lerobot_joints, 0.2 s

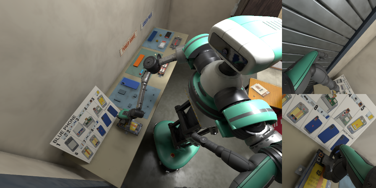R joints 61 21 -97 81 25 -81 111, 506 -78 36, 4 -2 -100, 83 -56 5, 15, tips 17 26 106, 18 68 108, 6 45 64, -11 42 57, -22 41 52. L joints 82 111 -22 132 96 -68 109, 333 321 686, 73 -55 -40, -61 -79 -3, 96, tips 15 12 123, 21 -106 124, 4 -106 125, -13 -107 122, -28 -104 102. Torso joints 426. Base. Camera 431 342 1000, -8 -55 -83, -98 17 -2
{"right_j1.pos": 61.2, "right_j2.pos": 20.5, "right_j3.pos": -96.6, "right_j4.pos": 81.1, "right_j5.pos": 24.8, "right_j6.pos": -81.4, "right_j7.pos": 111.1, "right_grip.pos": 16, "right_thumb_x.pos": 17.2, "right_thumb_y.pos": 25.9, "right_thumb_z.pos": 106.0, "right_index_x.pos": 17.7, "right_index_y.pos": 67.6, "right_index_z.pos": 107.7, "right_middle_x.pos": 6.0, "right_middle_y.pos": 44.6, "right_middle_z.pos": 63.8, "right_ring_x.pos": -10.5, "right_ring_y.pos": 41.8, "right_ring_z.pos": 57.2, "right_little_x.pos": -21.9, "right_little_y.pos": 41.4, "right_little_z.pos": 52.0, "left_j1.pos": 81.6, "left_j2.pos": 110.5, "left_j3.pos": -22.1, "left_j4.pos": 131.7, "left_j5.pos": 95.9, "left_j6.pos": -68.5, "left_j7.pos": 109.4, "left_grip.pos": 100, "left_thumb_x.pos": 15.1, "left_thumb_y.pos": 12.0, "left_thumb_z.pos": 123.1, "left_index_x.pos": 21.1, "left_index_y.pos": -105.6, "left_index_z.pos": 124.2, "left_middle_x.pos": 4.0, "left_middle_y.pos": -106.2, "left_middle_z.pos": 125.3, "left_ring_x.pos": -12.5, "left_ring_y.pos": -106.9, "left_ring_z.pos": 121.5, "left_little_x.pos": -28.1, "left_little_y.pos": -104.4, "left_little_z.pos": 102.2, "t1.pos": 426.1, "forward.pos": 0.0, "left.pos": 0.0, "turn_left.pos": 0.0}

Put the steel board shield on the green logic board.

{"right_j1.pos": 61.2, "right_j2.pos": 20.5, "right_j3.pos": -96.6, "right_j4.pos": 81.1, "right_j5.pos": 24.8, "right_j6.pos": -81.5, "right_j7.pos": 111.1, "right_grip.pos": 11, "right_thumb_x.pos": 17.1, "right_thumb_y.pos": 26.9, "right_thumb_z.pos": 105.0, "right_index_x.pos": 18.2, "right_index_y.pos": 64.0, "right_index_z.pos": 106.1, "right_middle_x.pos": 6.0, "right_middle_y.pos": 44.7, "right_middle_z.pos": 63.9, "right_ring_x.pos": -10.7, "right_ring_y.pos": 42.0, "right_ring_z.pos": 57.1, "right_little_x.pos": -21.2, "right_little_y.pos": 40.6, "right_little_z.pos": 52.5, "left_j1.pos": 81.7, "left_j2.pos": 110.6, "left_j3.pos": -22.3, "left_j4.pos": 131.7, "left_j5.pos": 95.9, "left_j6.pos": -68.4, "left_j7.pos": 109.3, "left_grip.pos": 100, "left_thumb_x.pos": 15.0, "left_thumb_y.pos": 12.0, "left_thumb_z.pos": 123.1, "left_index_x.pos": 21.1, "left_index_y.pos": -105.6, "left_index_z.pos": 124.2, "left_middle_x.pos": 4.0, "left_middle_y.pos": -106.2, "left_middle_z.pos": 125.3, "left_ring_x.pos": -12.6, "left_ring_y.pos": -106.9, "left_ring_z.pos": 121.5, "left_little_x.pos": -28.1, "left_little_y.pos": -104.4, "left_little_z.pos": 102.2, "t1.pos": 426.1, "forward.pos": -0.1, "left.pos": 0.1, "turn_left.pos": 0.0}
